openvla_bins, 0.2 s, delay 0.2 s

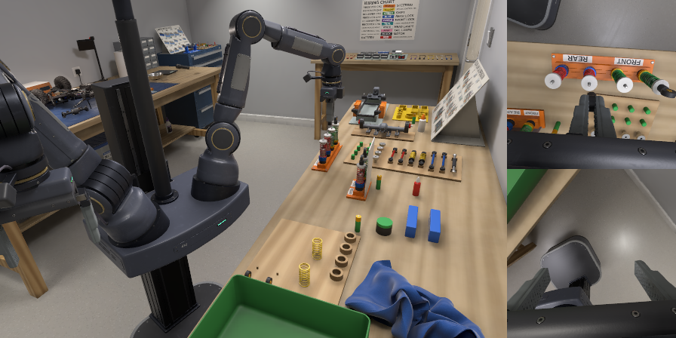R -321 124 543, 8 89 46, -91 25 -32, 110. L 282 -189 1237, 7 89 45, 46 -43 78, 7. Base. Camera 589, -7 -89 -45

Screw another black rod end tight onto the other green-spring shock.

128 128 128 128 128 128 255 133 123 138 127 126 127 0 128 128 128
